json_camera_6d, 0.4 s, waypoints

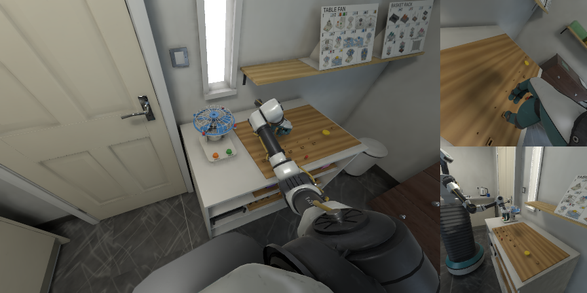R 284 -60 804, -1 67 75, 87 -37 34, 24, tips 15 27 124, 23 66 125, 6 66 125, -10 40 66, -21 39 60. Base. Head -26 47. Camera 705, 0 -67 -74
{"arm": {"position": [0.284, -0.060, 0.804], "rotation": [-0.501, -0.647, 0.575, 0.865, -0.370, 0.338], "gripper": 0.024, "thumb": [0.015, 0.027, 0.124], "index": [0.023, 0.066, 0.125], "middle": [0.006, 0.066, 0.125], "ring": [-0.010, 0.040, 0.066], "little": [-0.021, 0.039, 0.060]}, "base": [0.000, 0.000, 0.000], "head": [-0.455, 0.822]}

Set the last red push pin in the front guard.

{"arm": {"position": [0.440, 0.002, 0.816], "rotation": [-0.178, -0.732, 0.658, 0.984, -0.127, 0.124], "gripper": 0.024, "thumb": [0.015, 0.028, 0.124], "index": [0.024, 0.067, 0.125], "middle": [0.006, 0.067, 0.125], "ring": [-0.010, 0.040, 0.065], "little": [-0.021, 0.039, 0.060]}, "base": [0.000, 0.000, 0.000], "head": [-0.455, 0.821]}
